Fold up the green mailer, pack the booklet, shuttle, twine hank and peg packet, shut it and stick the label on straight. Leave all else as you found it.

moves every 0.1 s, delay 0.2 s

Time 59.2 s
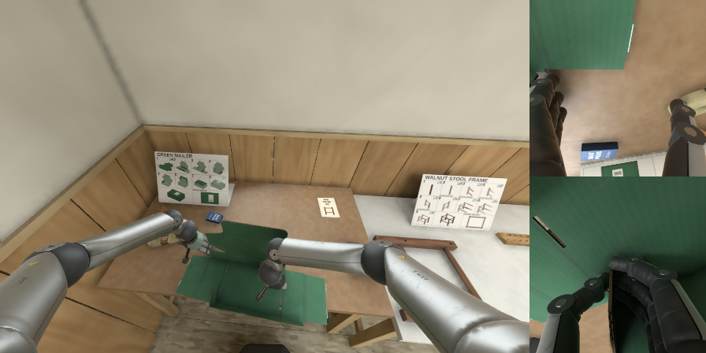C544 R513715319512597521417498556000t500485645i523500642m500501645r477501646e573614296 L420713354487596523402484510126t500576645i523425646m500426647r477427647e392601285 E500543

L496502481500497501500i500502501
L496502481499497502500
L496502481499497502500i500503501
L496501482499497501500
L495497490
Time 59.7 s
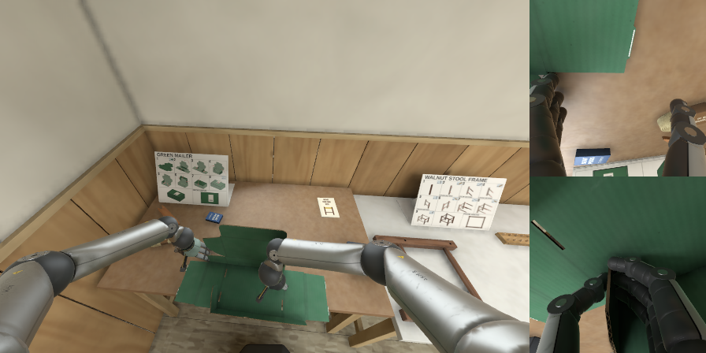C544 R513716319513597521417499555000t500485645i523498642m500501645r477501646e572614296 L418713346485596522401484502126t500576645i523425646m500426647r477427647e388601281 E500543

L494492499i500503502
R504510498501500499500 L495488506i500502501
L496489507i500499500
L498493504i500499499
hold
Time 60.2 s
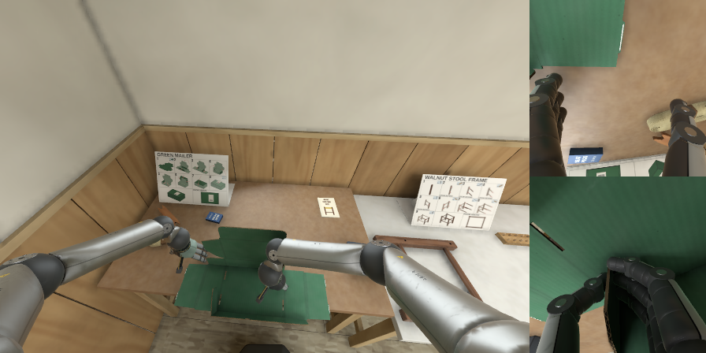C543 R514716319514597521417500555000t500485645i523497642m500501645r477502646e572614296 L415709345484596521401484501126t500576645i523427648m500426647r477427647e385599280 E500543

hold
hold
L501503504494501496500
L502507508488502492500
L506508509486502490500
L512507505487502490500
